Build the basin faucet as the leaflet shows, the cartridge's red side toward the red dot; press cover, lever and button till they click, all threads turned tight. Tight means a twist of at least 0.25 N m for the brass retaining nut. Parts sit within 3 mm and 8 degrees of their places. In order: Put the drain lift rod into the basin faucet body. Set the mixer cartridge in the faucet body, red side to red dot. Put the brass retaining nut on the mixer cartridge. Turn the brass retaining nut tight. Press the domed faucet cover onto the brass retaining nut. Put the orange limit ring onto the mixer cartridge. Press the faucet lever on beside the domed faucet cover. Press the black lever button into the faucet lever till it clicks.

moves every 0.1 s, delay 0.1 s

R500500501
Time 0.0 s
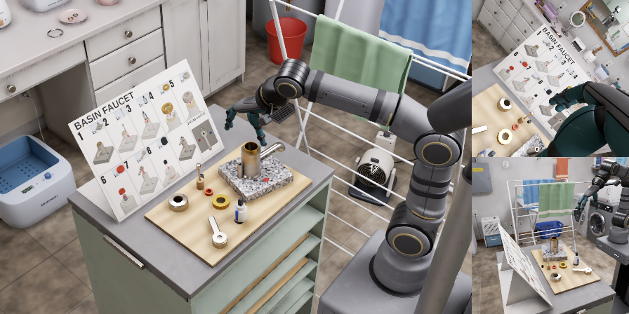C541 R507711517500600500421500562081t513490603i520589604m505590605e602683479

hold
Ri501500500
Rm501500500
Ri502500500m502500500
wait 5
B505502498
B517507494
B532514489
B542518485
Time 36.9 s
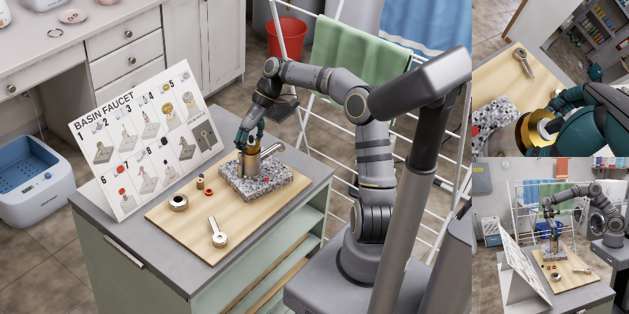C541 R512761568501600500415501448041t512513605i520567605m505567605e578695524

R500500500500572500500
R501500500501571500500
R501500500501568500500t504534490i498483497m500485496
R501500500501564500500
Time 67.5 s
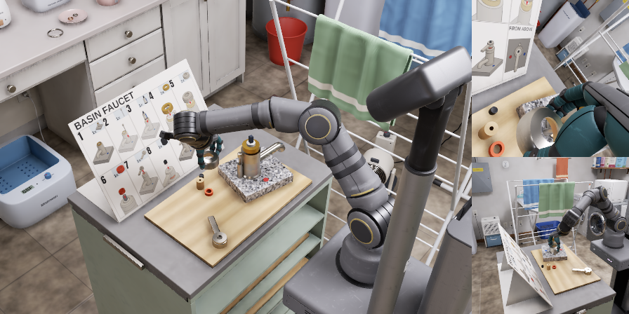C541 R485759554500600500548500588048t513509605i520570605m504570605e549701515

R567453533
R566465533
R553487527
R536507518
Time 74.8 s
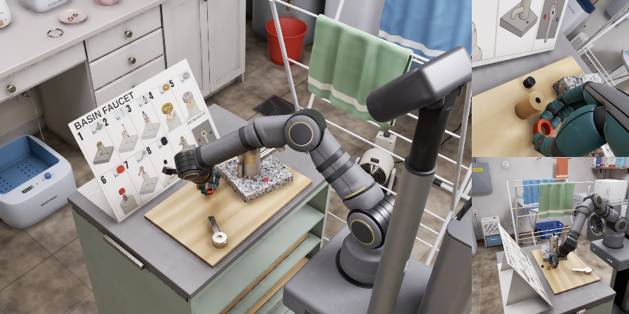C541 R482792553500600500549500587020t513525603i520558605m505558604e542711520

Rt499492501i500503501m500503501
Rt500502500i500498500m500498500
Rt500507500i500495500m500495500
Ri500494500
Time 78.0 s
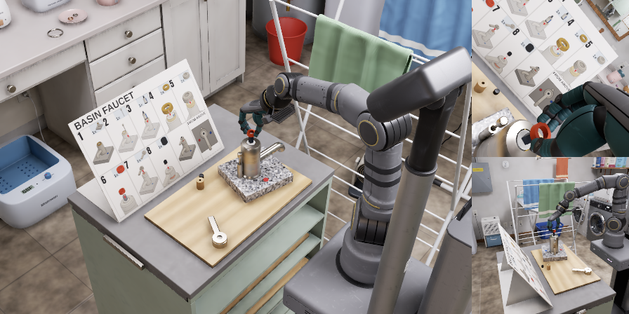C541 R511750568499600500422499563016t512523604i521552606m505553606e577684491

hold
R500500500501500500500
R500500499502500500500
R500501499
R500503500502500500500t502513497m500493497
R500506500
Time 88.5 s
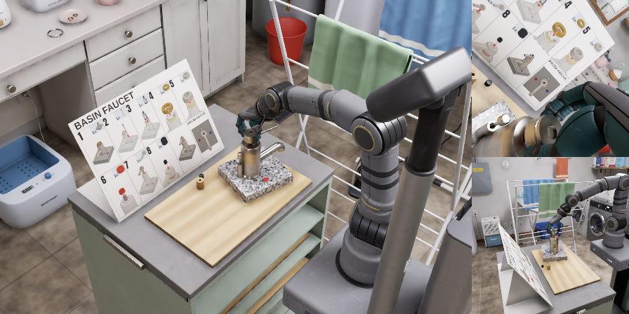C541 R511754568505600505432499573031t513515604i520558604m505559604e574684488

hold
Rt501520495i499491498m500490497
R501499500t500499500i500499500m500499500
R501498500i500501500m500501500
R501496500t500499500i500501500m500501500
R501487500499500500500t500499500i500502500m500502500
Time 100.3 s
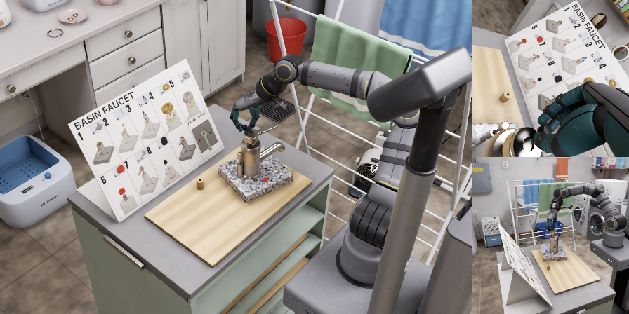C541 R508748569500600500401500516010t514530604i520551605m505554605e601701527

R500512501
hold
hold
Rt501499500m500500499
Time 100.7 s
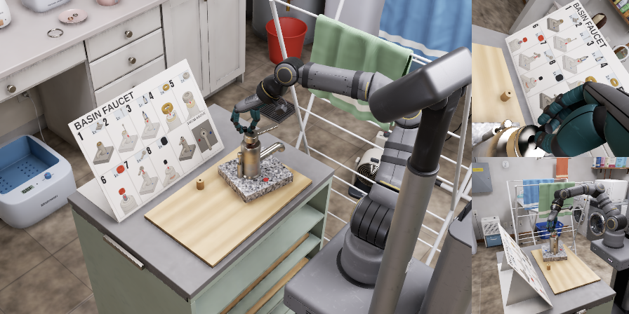C541 R508749568500600500401500516009t513531603i520551605m505554605e601701527

hold
hold
Rt501499501
Rt500494503i500502501m501499501
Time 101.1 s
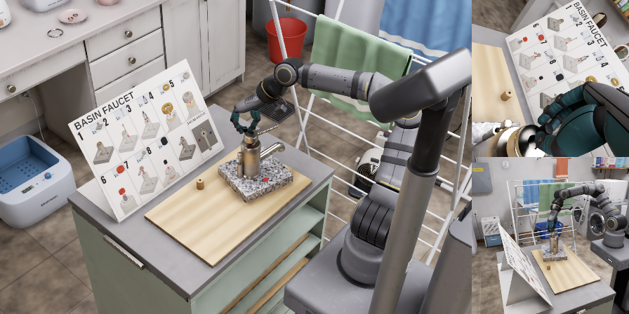C541 R508749569500600500401500516009t513531602i520551605m505554604e601701527

Rt500498501i499499500m500499500
Rt501505499i499495498m500496498
Rt501508498i499493498m500495498
R499509502t501507499
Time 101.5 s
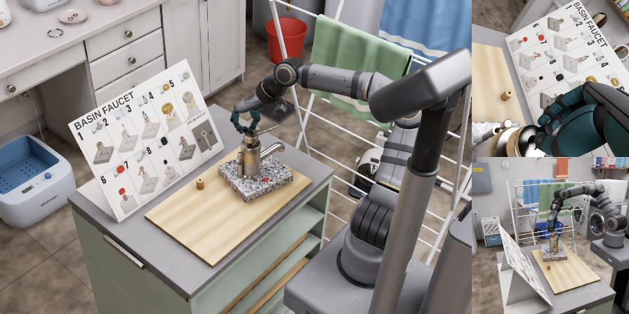C541 R508749569500600500401500516008t513531602i519550604m505553604e601701527

R498501502t501507498
R498493502t501506499e502502502
R498487502t500504499i500497499
R499482501t500502500i500499500m500499500
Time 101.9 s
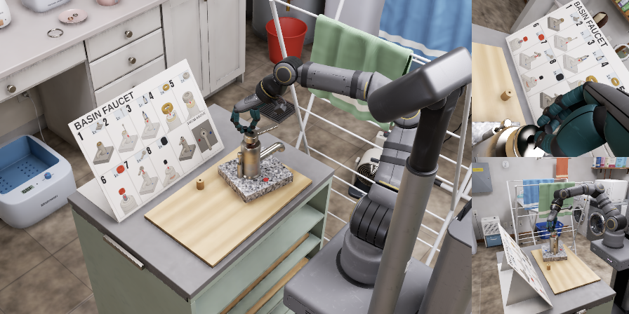C541 R508748569501600500401501516007t514531602i520549605m505552604e601701527

R501484500t499500500
R500490500t499499500i499500500m500501500
Rt500499501m500501500
Rt500499501
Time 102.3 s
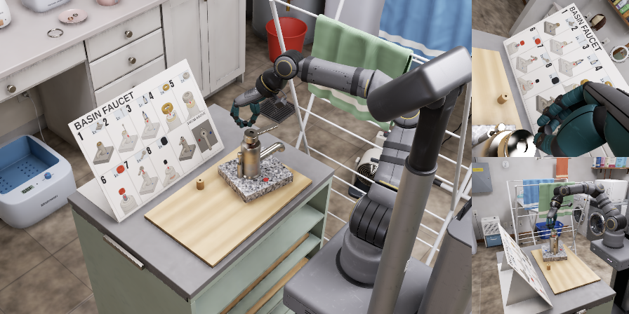C541 R508744569500600500401500516009t513529603i520549605m505553604e601701527

Ri500501500
Rt500499500i501500500
R500500500t500501500m500499500
R501501499t500503499i500498500m500498500
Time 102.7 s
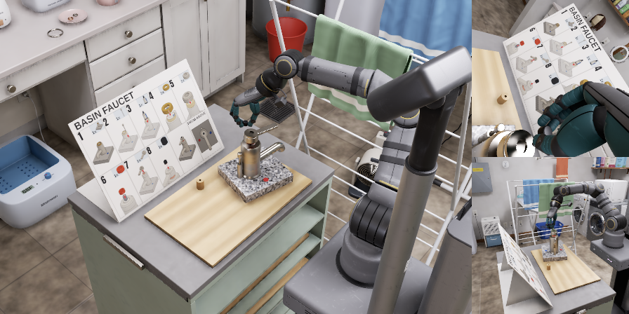C541 R508744569500600500401500516011t513528604i520550605m505553604e601701527

R502502498t500500501i500499501m500499501
R505503497t500501501i500496501m500499501
R507504496t500498500i500495500m500501500
R509506494i500493500
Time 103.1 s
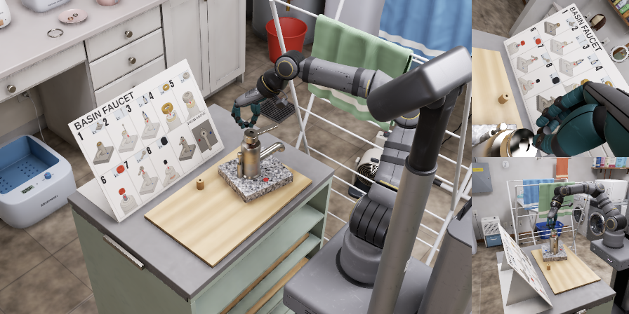C541 R509744568500600500401500516009t513528605i520548606m505553606e602701527

R510506494t500504499i499498499m500498499
R508505495t501509498i499498498m500495499
Rt501509498i499499498
Rt500499501i501499501m500499501
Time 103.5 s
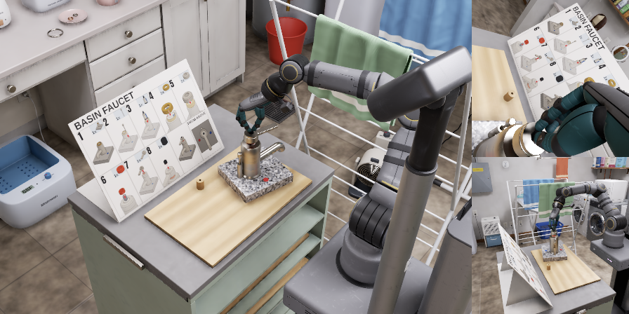C541 R512746567500600500401500516001t513533603i519543604m505550604e605701525

Rt499500501i501498501m500497501
Rm500496500
Rt500503501m500495500
Rt500504500m500495500
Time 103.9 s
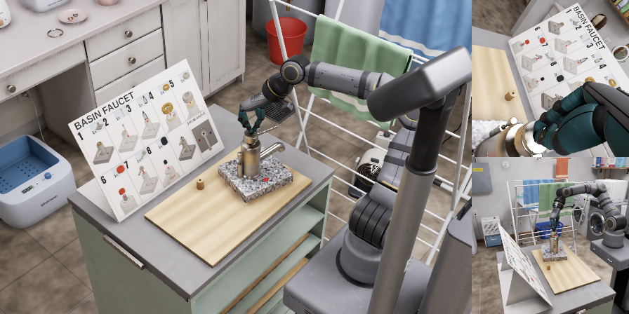C541 R512746566500600500401500516000t512533604i520542605m506546605e605701525

Rt500502500i499499500m500499500
Rt501507497i499496498m500497498
Rt501504498i499497499m500499499
R500498500t501502499i499500500m499500500
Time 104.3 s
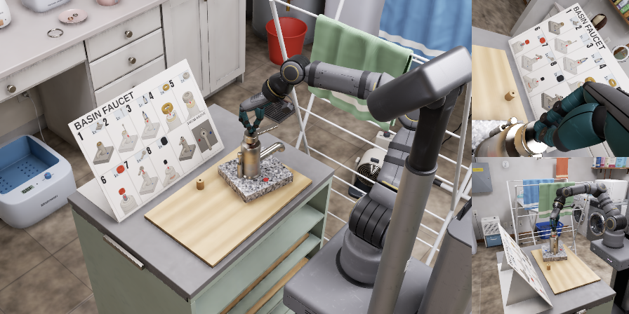C541 R512746566500600500401500516000t512536604i520541605m506543604e605701525

R499495501t500496500i501506500m500505500
R494494504t500491500i501510500m500509500
R486496508t500490501i500510500m500509501
R485498509i499508500m500506501
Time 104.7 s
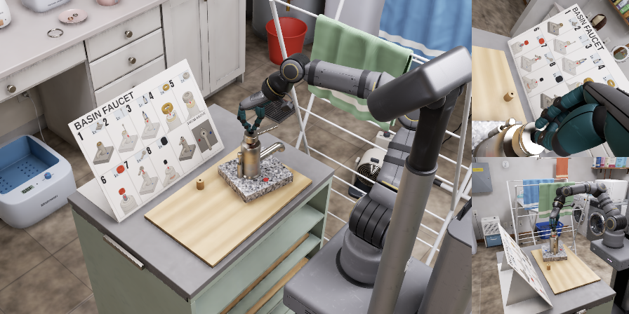C541 R511745567500600500401500516009t512529604i521550605m505551605e604701525

R488500507t500496500i499504500
hold
hold
hold
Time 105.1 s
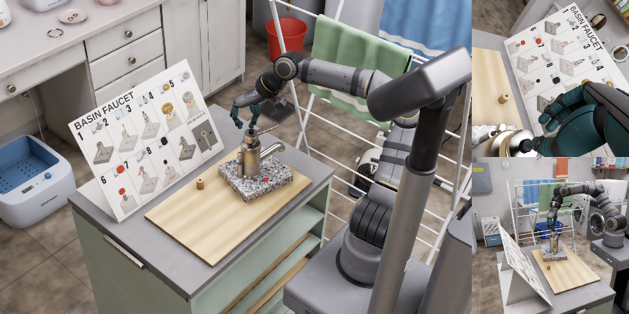C541 R508745569500600500401500516016t512525604i520553605m505553605e601701527

hold
R500502501
R500504501
R500509501500500501500
R500512500
R500515500
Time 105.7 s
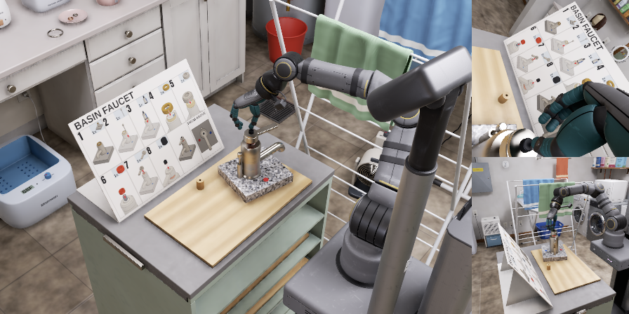C541 R508746569500600500401500516016t513525604i520553605m505553605e601701527

R500517500
R499517501t501499501
hold
hold
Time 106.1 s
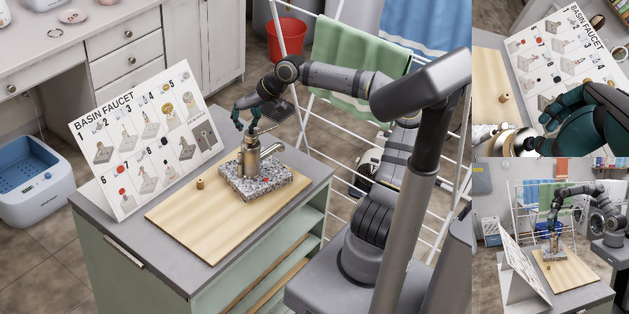C541 R508746569499600500401499516014t511527603i520553605m505553605e601701527

Rt502497502
Rt503497503
R499515502
R499509501t503497503
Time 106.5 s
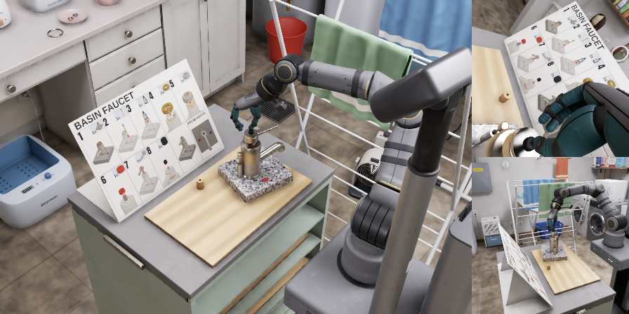C541 R508746569500600500401500516014t512527604i520553605m505553605e601701528

R499502501t503496502
R499496501
R499491501t503495501
R500490500
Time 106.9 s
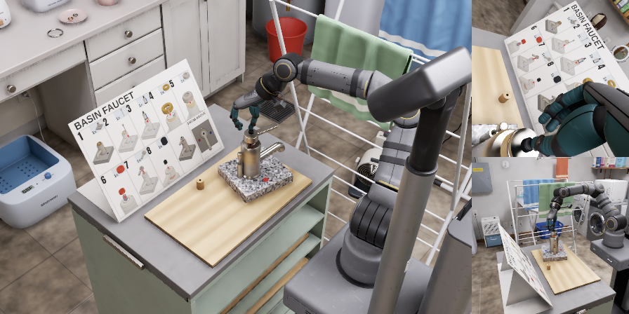C541 R508746569500600500401500516016t513525605i520553605m505553605e601701527

R500491500t500499500
Rt498502499
hold
hold
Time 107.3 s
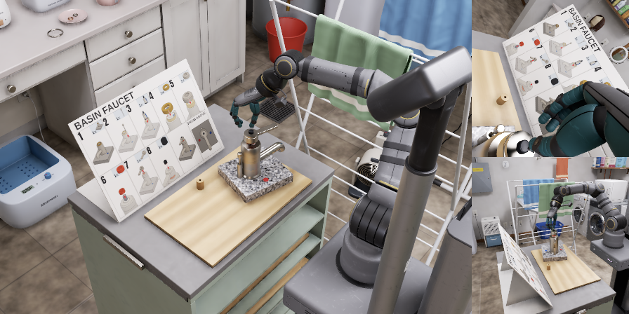C541 R508743569499600500401500516017t514524605i520553605m505553605e601701527

hold
R503492499t500499500i500502500m500502500
R508483496t500493500i500508500m500508500
R519472489t500487500i500513500m500513500
R530466481i500512500m500512500
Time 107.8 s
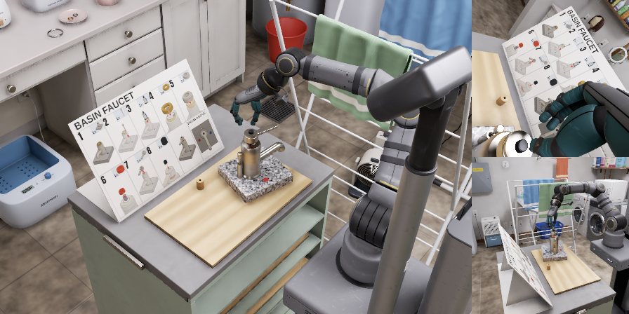C541 R509741568499600500401499516024t513521605i520558605m505558605e601700526

R541465475e533497472
R546467472e537501471
R542477474
R534488479
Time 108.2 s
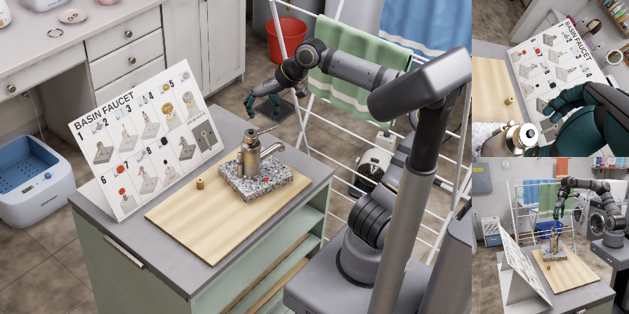C541 R521730561499600500401499516043t513512605i520568605m505568605e610699519

R521496486
R511500493
hold
hold
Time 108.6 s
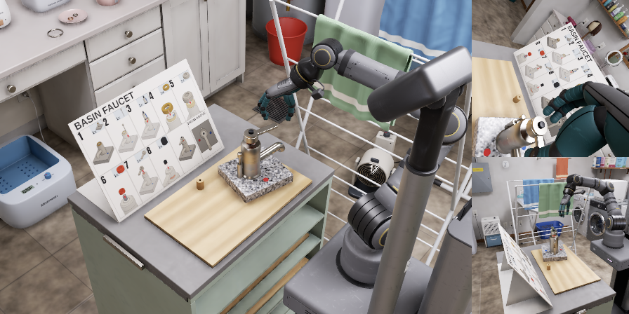C541 R528728557499600500401499516044t513512605i520568605m505568605e618701513

hold
hold
hold
hold
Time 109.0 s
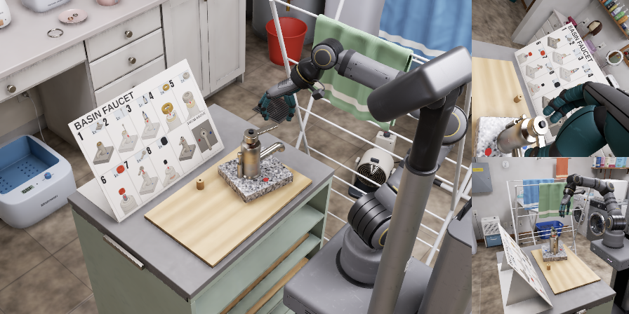C541 R528728557499600500401499516044t513512605i520568605m505568605e618701513

hold
hold
hold
hold
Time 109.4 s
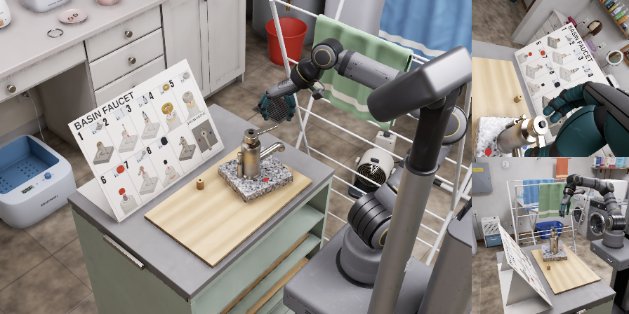C541 R528728557499600500401499516044t513512605i520568605m505568605e618701513

done
